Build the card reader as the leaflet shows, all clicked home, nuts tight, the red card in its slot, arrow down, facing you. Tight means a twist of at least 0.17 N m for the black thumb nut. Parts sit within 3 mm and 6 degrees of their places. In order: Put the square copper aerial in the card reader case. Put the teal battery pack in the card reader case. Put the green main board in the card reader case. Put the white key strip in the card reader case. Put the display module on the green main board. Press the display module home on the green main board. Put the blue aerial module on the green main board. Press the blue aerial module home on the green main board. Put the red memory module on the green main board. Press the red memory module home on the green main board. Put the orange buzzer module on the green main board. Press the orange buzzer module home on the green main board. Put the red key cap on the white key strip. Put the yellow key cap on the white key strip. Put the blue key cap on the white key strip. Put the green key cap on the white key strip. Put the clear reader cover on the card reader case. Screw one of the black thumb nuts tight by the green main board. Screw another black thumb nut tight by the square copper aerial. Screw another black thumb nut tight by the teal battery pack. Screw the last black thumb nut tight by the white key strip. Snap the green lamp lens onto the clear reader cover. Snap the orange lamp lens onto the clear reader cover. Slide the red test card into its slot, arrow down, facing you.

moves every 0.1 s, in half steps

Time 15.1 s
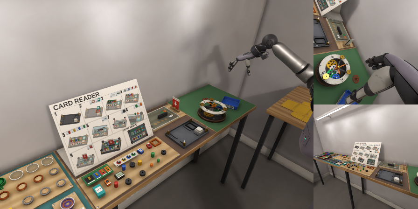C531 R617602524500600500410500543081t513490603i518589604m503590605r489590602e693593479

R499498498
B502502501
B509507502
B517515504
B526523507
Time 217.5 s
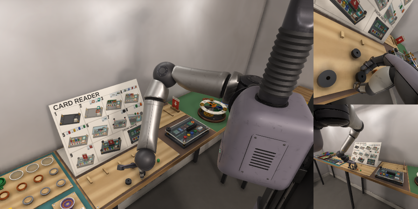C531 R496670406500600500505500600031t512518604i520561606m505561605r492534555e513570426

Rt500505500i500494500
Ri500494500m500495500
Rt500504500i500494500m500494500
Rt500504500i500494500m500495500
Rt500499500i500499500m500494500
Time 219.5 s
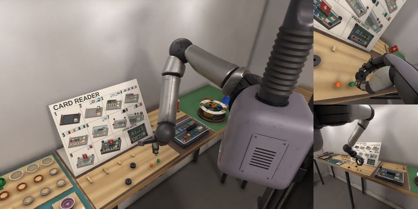C531 R509655423499600500490500600017t512523604i520553606m505552605r492534548e528552444

R580498600502472499500e593470564
R580498600502472499500
R585500596499472498500r500501499
R589500590500472500500
R597498581502470499500
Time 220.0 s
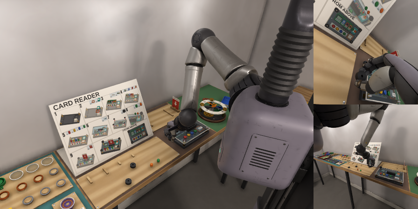C531 R528656447499600499467501595017t512523604i520553606m505552605r491536547e549545456

R602498577502470499500
R607498574502472499500
R609500573501472497500
R609500573501472497500
R606500572501472497500
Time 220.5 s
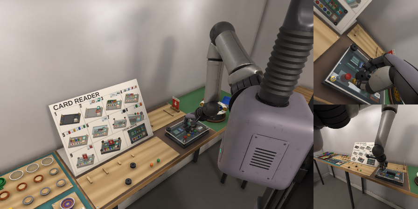C531 R548656463499600500450500586017t512523604i520553606m505552605r491536547e565539458

R606498572502472499500
R603498569502474499500
R596502560499480498500
R583508552499486498500
R559518537
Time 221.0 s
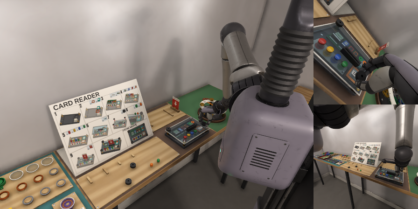C531 R571656478500600500435500576017t512523604i520553606m505552605r491536547e574541460

R538524525
R517520513
hold
hold
hold
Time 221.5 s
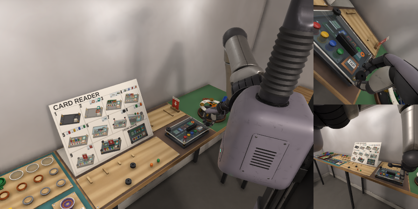C531 R577660482500600500433500574017t512523604i520553606m505552605r491536547e577545461

hold
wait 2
R497498497
hold
Rt501514496m500495498
hold
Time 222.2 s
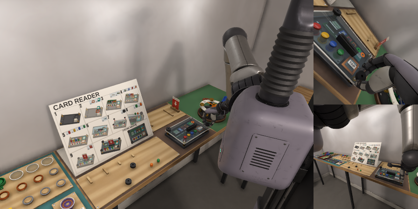C531 R577660482500600500433500574017t512523604i520553606m505552605r491536547e577545461

hold
R500500500
R501502502
R500504500
R500506500
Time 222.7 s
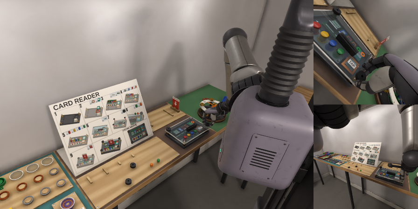C531 R577660483500600500433500574017t512523604i520553606m505552605r491536547e577545461

R499508498
R499510498
R499510498
R499508498
R497506499
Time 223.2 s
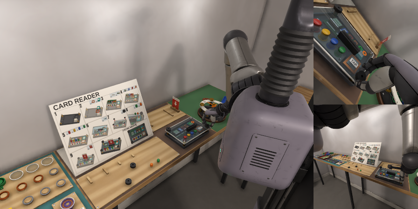C531 R577663483500600500433500574017t512523604i520553606m505552605r491536547e579547462

R497502499
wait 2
Rt501507498i499495498m500498499
R496500499t500501500i500500501m500500501
R483498499t500499500i500502500m500502500
R466496501t500498500i500503500m500503500
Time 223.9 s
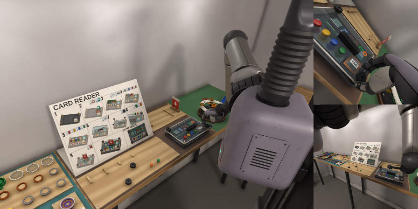C531 R576663483500600500433500574021t510520605i520553606m505553605r491536547e579547462

R456496508t501497500i500504500m500504500
R457496517i500504500m500504500e501494497
R469498527t502503499i500503500
R482498535t500506499
R502500537t498508499
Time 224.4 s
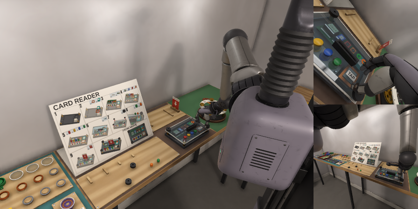C531 R570662486500600500433500574032t516513605i520558606m505558605r491536547e578546462

R520500533t496507499
R534500520t493505499
R539500504t493501499
R535500486t493497500
R525498473
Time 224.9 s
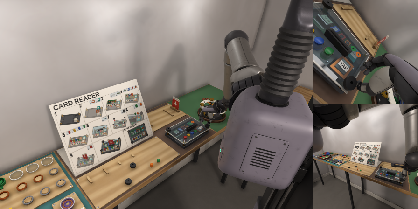C531 R575663490500600500433500574023t510523603i520558606m505558605r491536547e580547462

R511498463t498495501
R494498464t502496501
R479500469
R468498479t505498501
R461498496t506500501
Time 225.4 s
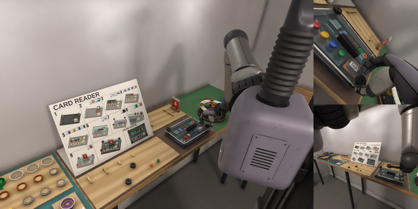C531 R574663483500600500433500574032t508513604i520558606m505558605r491536547e579547462

R461498511t507503500
R471498527
R485498537t503507499
R502498537t500508499
R518498534t497508499
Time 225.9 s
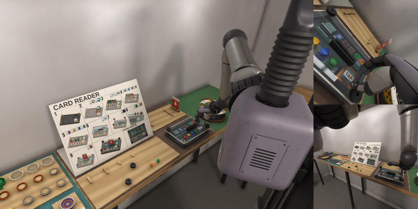C531 R570663487500600500433500574030t518516604i520558606m505558605r491536547e578546462

R532500521t494505499
R538500506t492501500
R536500488t493497501
R528500471t494494501
R513500462t497493501e506500500
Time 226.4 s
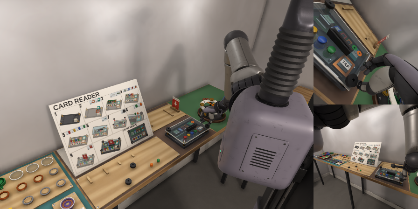C531 R576663489500600500433500574022t510524603i520558606m505558605r491536547e579547462

R495500461t499493501e506498500
R479498469t501493501
R467498477t504495501
R461498496t506498501
R461500511t505501500
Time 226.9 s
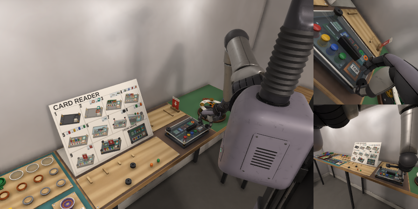C531 R572663483500600500433500574034t510511605i520558606m505558605r491536547e579546462

R473500526t505504500
R487500536t502506499
R504498537t500508499
R520498533t497509499
R534500520t493507499
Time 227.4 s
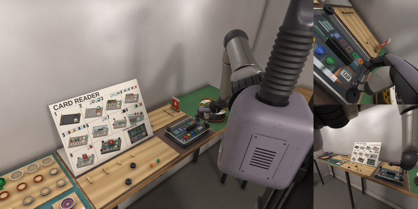C531 R570663489500600500433500574027t518519604i520558606m505558605r491536547e579547462

R539500504t492502500
R537500485t492498500
R528500471t494495501
R513500462t497494501
R495500461t500494501
